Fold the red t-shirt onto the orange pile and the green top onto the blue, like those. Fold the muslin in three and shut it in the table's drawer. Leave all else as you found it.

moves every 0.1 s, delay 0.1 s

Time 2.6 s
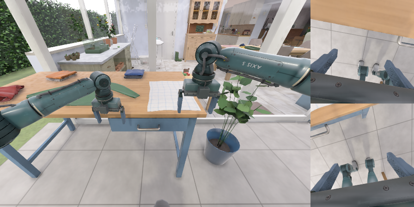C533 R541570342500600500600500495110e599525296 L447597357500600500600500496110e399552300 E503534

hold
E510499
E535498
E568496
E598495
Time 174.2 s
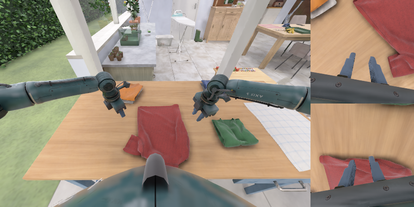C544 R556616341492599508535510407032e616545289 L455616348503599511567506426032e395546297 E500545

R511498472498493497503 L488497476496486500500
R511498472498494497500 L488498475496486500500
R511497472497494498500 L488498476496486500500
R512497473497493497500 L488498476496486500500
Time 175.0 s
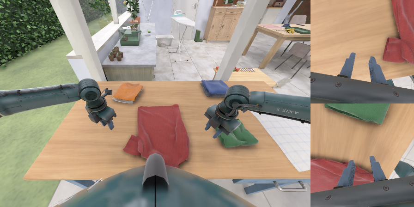C544 R566614317500600501553501415035e626543275 L445614327500600501592500460032e384545285 E500545

hold
hold
hold
E500499
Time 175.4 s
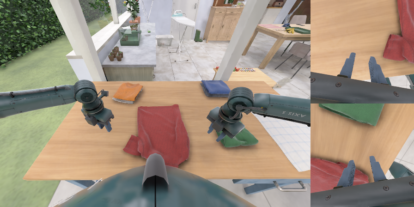C544 R566613316500600500554500416035e627543274 L444613326500600500593500462032e383545284 E500545

E500490
R500500500 E500479
E500475
hold
hold
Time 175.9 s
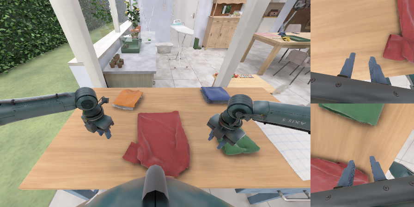C540 R566615315500600500554500416035e627544274 L444615325500600500593500462032e383546284 E500540

hold
hold
hold
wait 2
R495502497 L507502496500508499500
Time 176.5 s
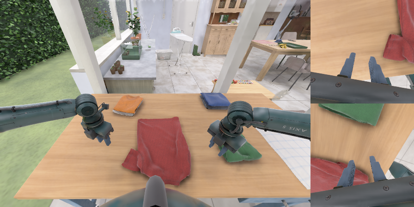C539 R566615315500600500554500416035e627545273 L444615325500600500593500462032e383547283 E500539

R490504494499500501500 L514504492501516498500e503499504
R488505493499500502500e496500506 L517505491501519498500
R488505493499500502500 L517504492501519498500
R488504493 L517505491500519498500
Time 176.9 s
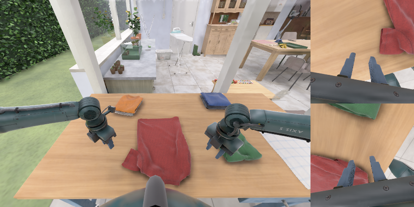C539 R562617312498600499554500416035e625545276 L451617321503600501580499440032e385547286 E500539

R488505493499500501500 L517506490500519498500
R489505494499500502500 L517505491501519498500
R489505493499500502500 L517504491501518499500
R488505493 L516504491501518499500
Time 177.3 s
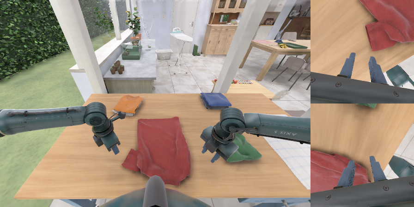C539 R557619309496600497554500416035e624547278 L458619317505600501560497420032e388548288 E500539

R488505494499500501500 L517505491501519498500
R488504494499500502500 L517505492501519498500
R489504493499500502500 L517504491501519498500
R489505493499500502500 L516504491500518498500
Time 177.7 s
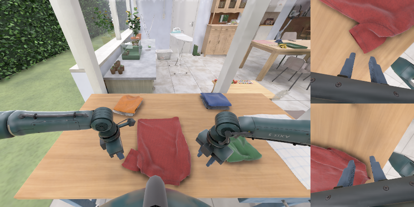C539 R552621306494600496554500416035e622548280 L465621313508600500534497406032e391550292 E500539

R488505493 L516505491500518498500
R488505493499500501500 L517505491501519498500
R489505493499500502500 L517504491501519498500e511502509
R489505493499500502500e495502506 L516504491501518498500e511500509
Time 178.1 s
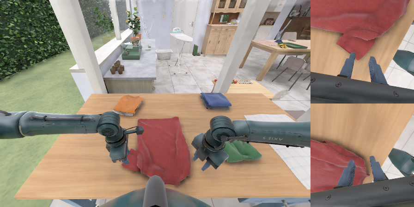C539 R547623303492600495554500416035e620550283 L473623310511599498507498400032e396552295 E500539

R488504494 L516505491501519498500
R488504494499500501500 L517505491501519498500
R488505493499500502500 L516505491501518499500
R489505493499500502500 L517504491501518498500
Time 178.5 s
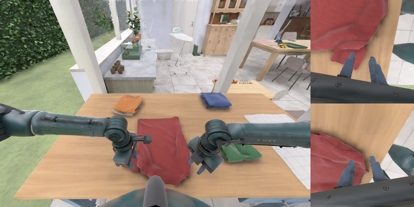C539 R541625300490599493554500416035e617552286 L480625306512599496478499402032e401553299 E500539

R488505493 L517505491500517498500
R487508494 L516509492500511499500
R486512495 L516512493
R486514495 L517513493
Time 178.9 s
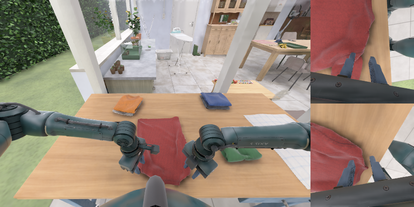C539 R536629298489599493554500416035e613555289 L487629302513599495462500407032e407556302 E500539

R486515495 L516514494
R492514497 L510514497
R498513499 L503513499
R500508500 L500508500
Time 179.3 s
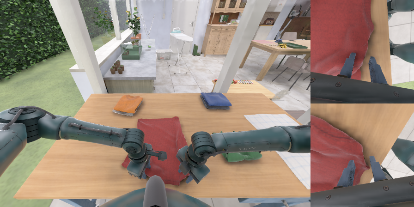C539 R532635296489599493554500416035e610559291 L492635300513599495462500407032e412560303 E500539

hold
L500500500
hold
L499499500
L492496502500503500500
L485492505500506500500
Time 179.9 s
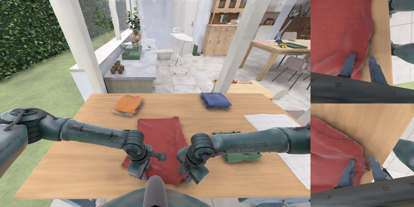C539 R532636296489599493554500416035e609559291 L491635300513599495462500408032e411560303 E500539

L481490506500506500500
L480490506500506500500e482485494
L476494508
R500501500 L471499511
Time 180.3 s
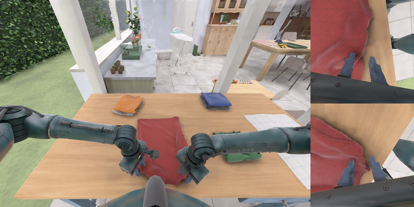C539 R532635296489599493554500416035e610559291 L483631303513599494454500411032e403554300 E500539

L469502512
R500502500 L471502512
R500502500 L480505508
R500502500 L489509504
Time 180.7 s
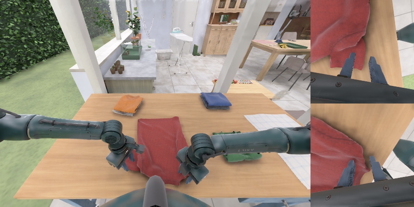C539 R532636297489599493554500416035e609560291 L470631308513599493454500411032e394553294 E500539

R500502500 L494511502
R500503500 L495510501
R500503500 L497508500
R500503500 L499507500
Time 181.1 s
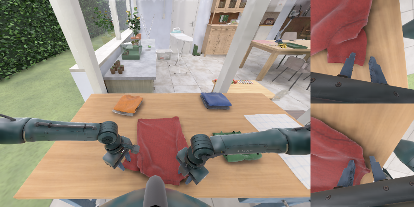C539 R532637296489599493554500416035e609560291 L467636309513599493454500411032e393554293 E500539

R500504500 L500506500
R500504500 L500506500
R500504500 L500506500
R500504500 L500505500
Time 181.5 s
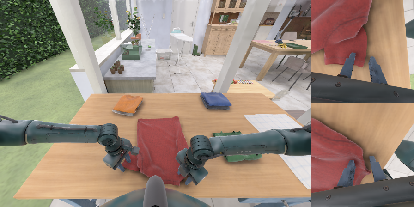C539 R532639297489599493554500416035e609561291 L467639309513599493454500411032e394556293 E500539

L500503500
hold
hold
hold
R500501501499500500493 L501501501500500500495
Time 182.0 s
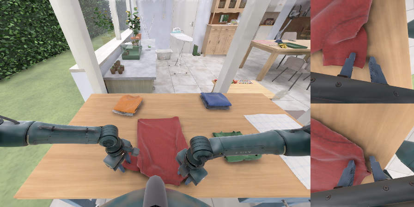C539 R532639297489599493554500416035e609561291 L467639309513599494454500411032e394556293 E500539

R499502502499500500486 L501501503500500500488
R498502502 L502501503
R499502501500500500492 L502501502500500500493
R498502502 L501501503
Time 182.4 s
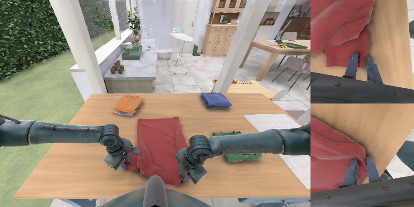C539 R532639298488599493554501416014e608561292 L468640310513599494454501411013e395556293 E500539

R498502502499500500494 L501501503499500500495
R498502503 L502501503
R499502502500500500495 L502501502500500500495
R499502503 L501501503
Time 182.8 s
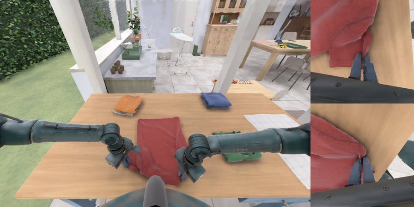C539 R531639299488599493554500416003e608561292 L469639311513599494454500411003e395556294 E500539

R499502502 L501501503
R499502502
hold
hold
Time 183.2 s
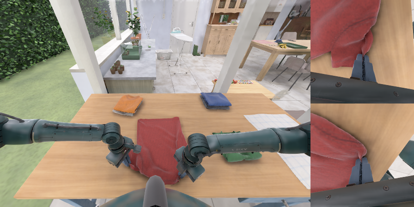C539 R530639299488599493554500416003e607562293 L469639312513599494454500411003e396557294 E500539

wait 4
R499495502499502501500 L499496502499498500500
R499488504499504501500 L497492503499497499500
R498485505499505501500 L496489503500496498500
R498484505499505501500e503490501 L497488502500496498500
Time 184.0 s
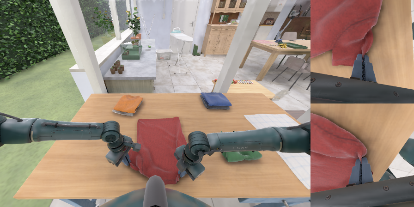C539 R530636300487599493551500414003e608560292 L468637312514599493456500410003e394555293 E500539

R499484505499505502500e503490500 L497488503499495499500
R499484505499506502500 L497488504499495499500
R498482508500506502500 L496486505500495498500
R498479510501506502500 L496484507501495497500
